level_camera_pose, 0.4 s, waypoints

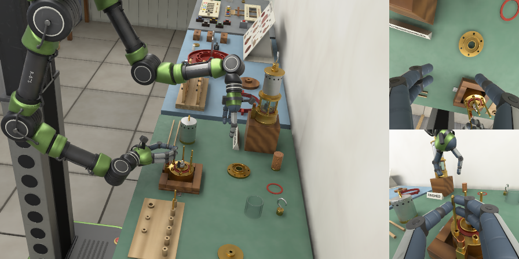R -8 928 1306, 93 0 37, 37 0 -93, 1, tips 0 -10 145, 12 8 146, -12 8 146. L 203 880 1411, 0 100 0, 10 0 -99, 74, tips 0 46 145, 12 -45 147, -12 -45 146. Base. Camera 1901, 4 54 84, 100 -8 0
R498732576593500537537500407001t500500500i500500500m500500500 L551720603500600500510500401074t500500500i500500500m500500500 B500500500

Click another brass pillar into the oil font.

R498734576593500537537500407000t500510495i500490496m500491496 L551720603500600500510500401075
